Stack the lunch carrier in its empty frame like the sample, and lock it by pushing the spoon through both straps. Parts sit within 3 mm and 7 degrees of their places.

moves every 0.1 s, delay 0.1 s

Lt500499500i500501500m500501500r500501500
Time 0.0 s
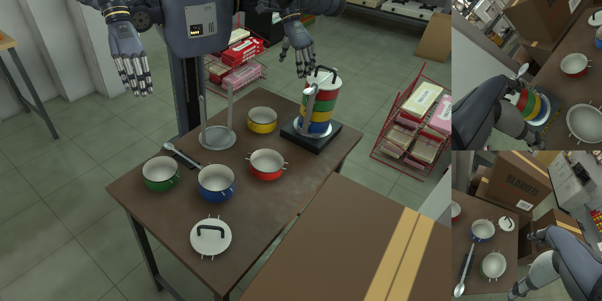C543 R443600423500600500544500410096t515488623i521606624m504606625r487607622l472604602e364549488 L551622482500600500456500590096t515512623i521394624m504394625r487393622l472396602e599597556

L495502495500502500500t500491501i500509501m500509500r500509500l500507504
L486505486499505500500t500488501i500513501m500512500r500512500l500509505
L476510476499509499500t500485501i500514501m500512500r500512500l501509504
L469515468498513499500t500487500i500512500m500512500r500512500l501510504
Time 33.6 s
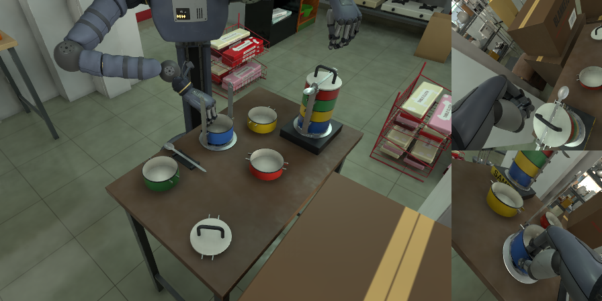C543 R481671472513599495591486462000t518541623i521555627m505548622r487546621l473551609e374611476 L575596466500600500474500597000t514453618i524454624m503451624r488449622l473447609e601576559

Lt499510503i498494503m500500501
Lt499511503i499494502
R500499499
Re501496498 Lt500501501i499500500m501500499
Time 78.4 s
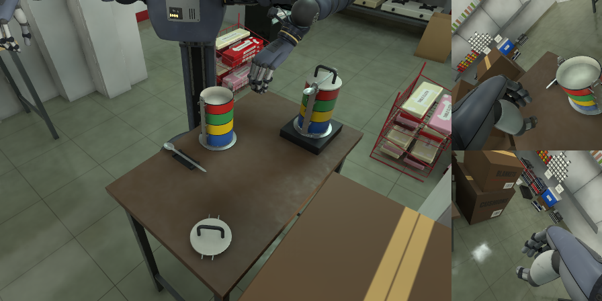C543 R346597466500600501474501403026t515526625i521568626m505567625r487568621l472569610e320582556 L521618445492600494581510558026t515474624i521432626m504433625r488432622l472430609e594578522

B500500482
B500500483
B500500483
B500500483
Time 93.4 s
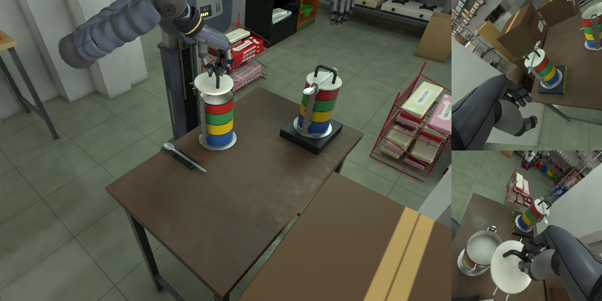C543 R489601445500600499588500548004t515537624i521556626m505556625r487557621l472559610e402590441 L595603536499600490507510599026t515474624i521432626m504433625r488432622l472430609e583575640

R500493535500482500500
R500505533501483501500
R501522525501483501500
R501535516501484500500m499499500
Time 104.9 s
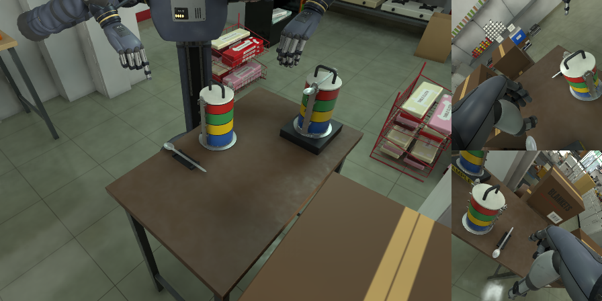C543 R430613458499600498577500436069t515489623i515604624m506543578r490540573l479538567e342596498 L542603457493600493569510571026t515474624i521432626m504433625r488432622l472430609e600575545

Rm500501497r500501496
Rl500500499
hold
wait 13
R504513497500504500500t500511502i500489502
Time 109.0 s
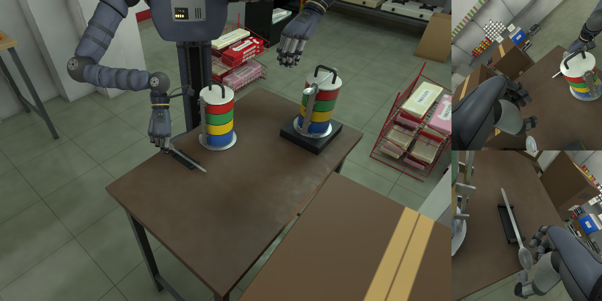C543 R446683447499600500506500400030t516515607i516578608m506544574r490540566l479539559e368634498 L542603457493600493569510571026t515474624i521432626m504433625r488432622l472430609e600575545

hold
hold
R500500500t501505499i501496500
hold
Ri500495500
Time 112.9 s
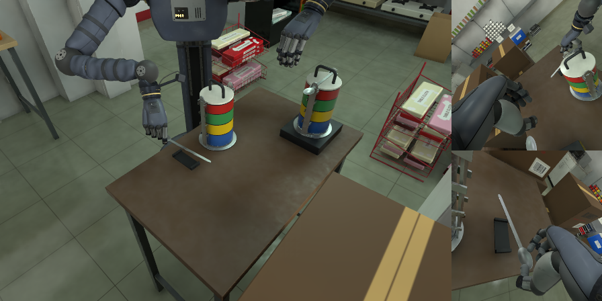C543 R445666441502600499532499405015t517526606i517568609m506545563r490542557l479539555e360623493 L542603457493600493569510571026t515474624i521432626m504433625r488432622l472430609e600575545

R494484482500482498500
R494484483500482498500
R494485483500482498500
R493485483500482498500
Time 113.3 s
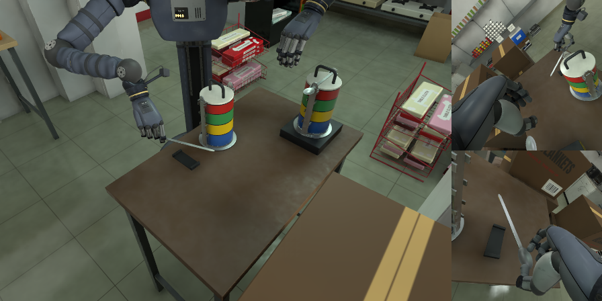C543 R443659433504600500556498417015t517526606i517568609m506545563r490542557l479539555e356615492 L542604457493600493569510571026t515474624i521432626m504433625r488432622l472430609e600575545

R493486484500481498500
R493486484500481498500
R493486483500482498500
R494486483501482498500
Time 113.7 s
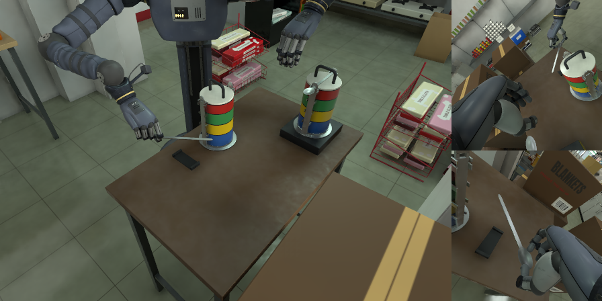C543 R440653426506600502576496435015t517526606i517568609m506545563r490542557l479539555e355610489 L542603457493600493569510571026t515474624i521432626m504433625r488432622l472430609e600575545

R494487484501482499500
R494486484501481499500
R495484484501481499500
R495483484501481499500
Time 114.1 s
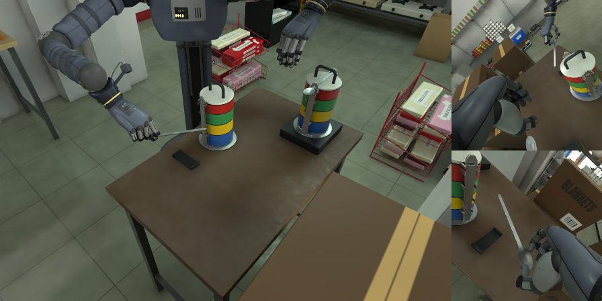C543 R437647419507600506591496458015t517526606i517568609m506545563r490542557l479539555e360607484 L542603457493600493569510571026t515474624i521432626m504433625r488432622l472430609e600575545

R497481483500482499500
R499481485501482499500
R506481493501483499500
R513484502501484499500
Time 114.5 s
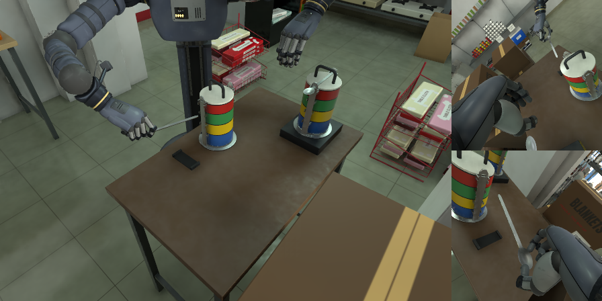C543 R438639414507599509598495483015t517526606i517568609m506545563r490542557l479539555e370603477 L542604457493600493569510571026t515474624i521432626m504433625r488432622l472430609e600575545

R515490508501487499500e513492491
R513496510501491500500
R507499507500495500500
hold
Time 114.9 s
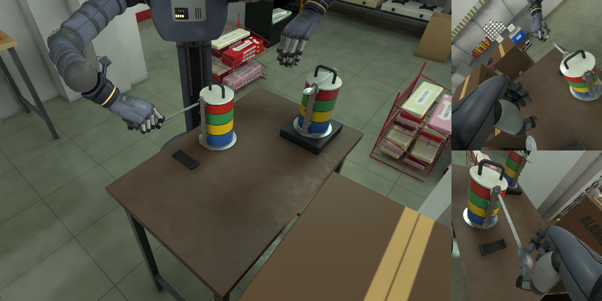C543 R443637417506599511600494498015t517526606i517568609m506545563r490542557l479539555e374601474 L542604457493600493569510571026t515474624i521432626m504433625r488432622l472430609e600575545

hold
R500500500
hold
R502499501
R504498501
R505498502
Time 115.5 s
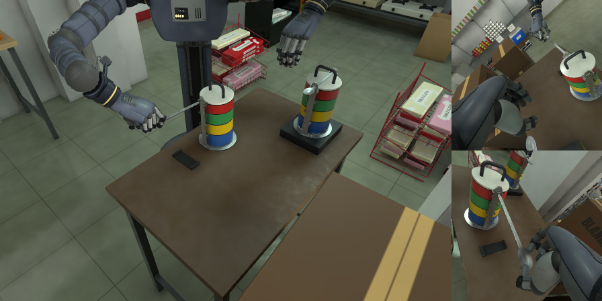C543 R443637417506599511600494498015t517526606i517568609m506545563r490542557l479539555e374601474 L542603457493600493569510571026t515474624i521432626m504433625r488432622l472430609e600575545

R504498503
R504499504
R504500505
R505500506
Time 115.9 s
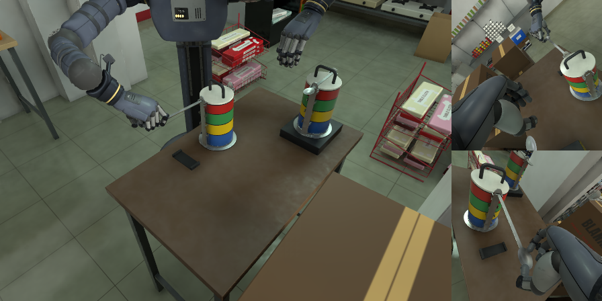C543 R445636418506599510600494498015t517526606i517568609m506545563r490542557l479539555e374602474 L542603457493600493569510571026t515474624i521432626m504433625r488432622l472430609e600575545

R506499506
R505499505
R503499503
hold
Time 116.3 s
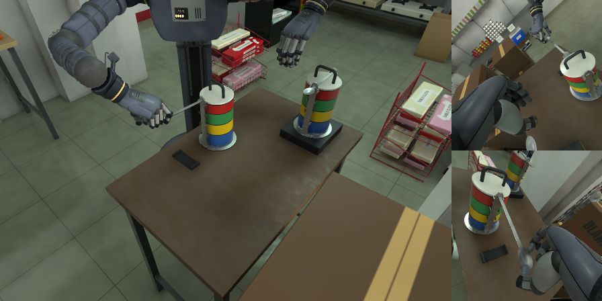C543 R447636421506599511600494498015t517526606i517568609m506545563r490542557l479539555e374602475 L542603457493600493569510571026t515474624i521432626m504433625r488432622l472430609e600575545

hold
hold
R506500506
R512500512
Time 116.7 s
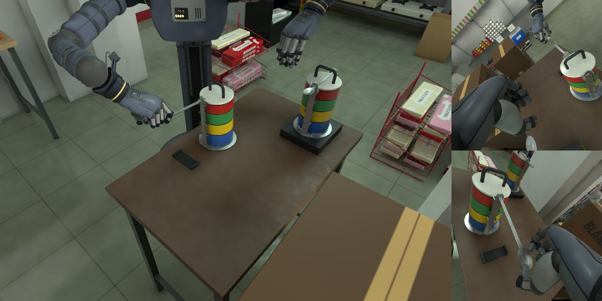C543 R448636421506599511600494498015t517526606i517568609m506545563r490542557l479539555e374602475 L542603457493600493569510571026t515474624i521432626m504433625r488432622l472430609e600575545

R517501517
R518501518501500499500
R519501519
R519501519
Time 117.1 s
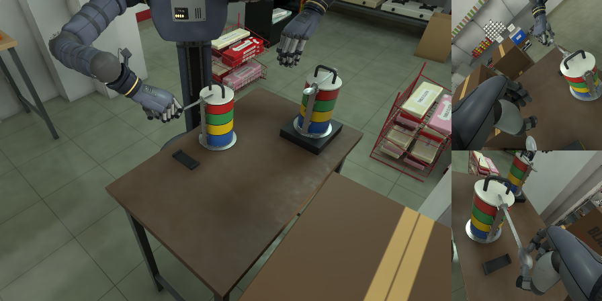C543 R456636429507599511600493498015t517526606i517568609m506545563r490542557l479539555e374604476 L542603457493600493569510571026t515474624i521432626m504433625r488432622l472430609e600575545

R519501519
R519500518
R516500516501501499500
R513500512
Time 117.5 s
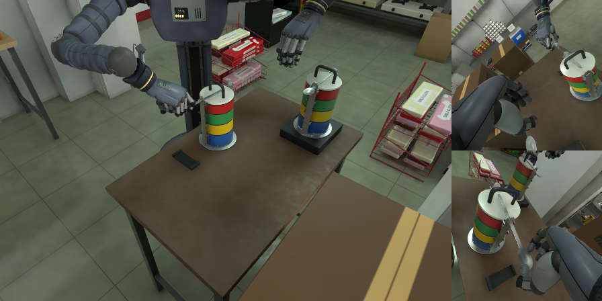C543 R464636437507599512600493497015t517526606i517568609m506545563r490542557l479539555e375606476 L542603457493600493569510571026t515474624i521432626m504433625r488432622l472430609e600575545

R507501507
hold
hold
hold
R501500502
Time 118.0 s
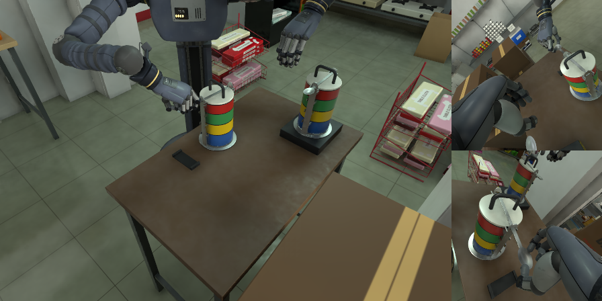C543 R466637438508599512600493497015t517526606i517568609m506545563r490542557l479539555e375606476 L542603457493600493569510571026t515474624i521432626m504433625r488432622l472430609e600575545

R503500504
R505500505e500497499
R505500504
R505499504
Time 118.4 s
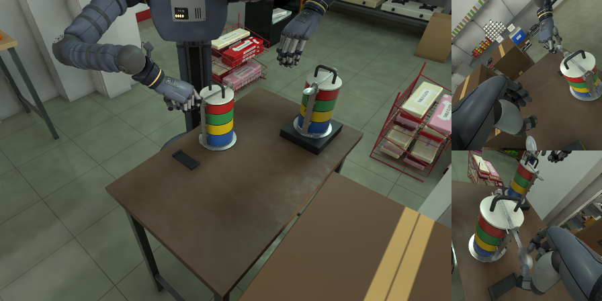C543 R467637440508599512600493497015t517526606i517568609m506545563r490542557l479539555e375606475 L542603457493600493569510571026t515474624i521432626m504433625r488432622l472430609e600575545

R505499505
R503500504
hold
hold
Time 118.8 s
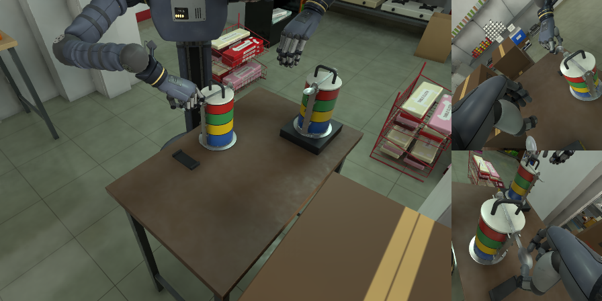C543 R469637441508599512600493497015t517526606i517568609m506545563r490542557l479539555e375606475 L542603457493600493569510571026t515474624i521432626m504433625r488432622l472430609e600575545

hold
R503500503
R506500506
R508500507
R507500506
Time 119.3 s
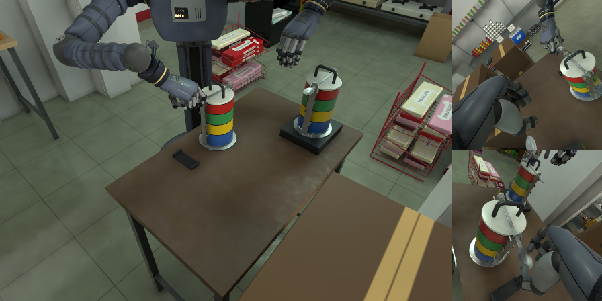C543 R471637443508599512600493497015t517526606i517568609m506545563r490542557l479539555e376606475 L542603457493600493569510571026t515474624i521432626m504433625r488432622l472430609e600575545

R505500505
hold
R501500501
hold
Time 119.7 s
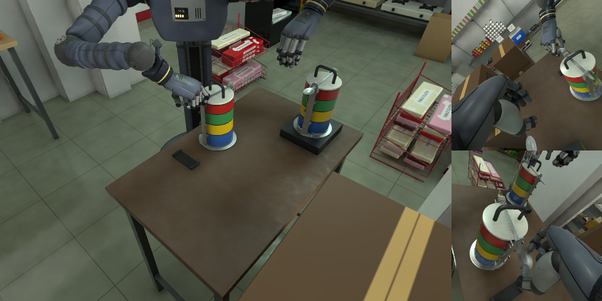C543 R472637444508599512600493497015t517526606i517568609m506545563r490542557l479539555e377606475 L542603457493600493569510571026t515474624i521432626m504433625r488432622l472430609e600575545

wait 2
Rt500503499i500497499l500499501
Rt499500500i500499500l500500501
Rt500498500i500502500l500501500
Rt500497500i500503499l500501499
Rt500495500i500505500
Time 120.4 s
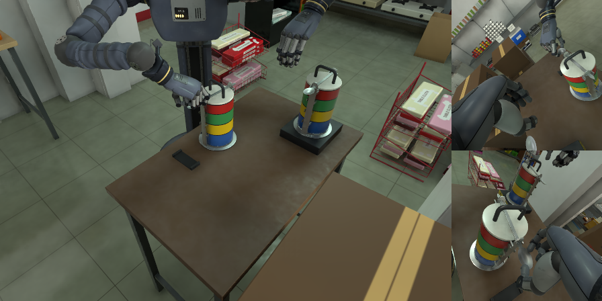C543 R472637444508599512600492497017t516525606i517569609m506545563r490542557l479540555e377607475 L542603457493600493569510571026t515474624i521432626m504433625r488432622l472430609e600575545

Rt499493500i499508499m500499503r500499502l501500501
Rt499493501i499508499m500499506r500499504l500500502
Rm500500506l500500503
Rm500500506r500499506
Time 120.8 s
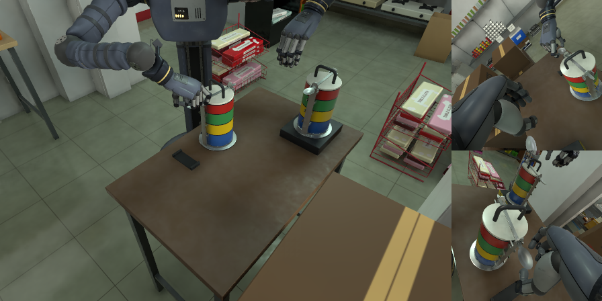C543 R472637444508599512600492497028t516517607i516578608m506544567r491541559l478540556e377607475 L542603457493600493569510571026t515474624i521432626m504433625r488432622l472430609e600575545

Rm500500506l500500502
R500493501r500500504
R500483501
R498473500r500500502l501500501
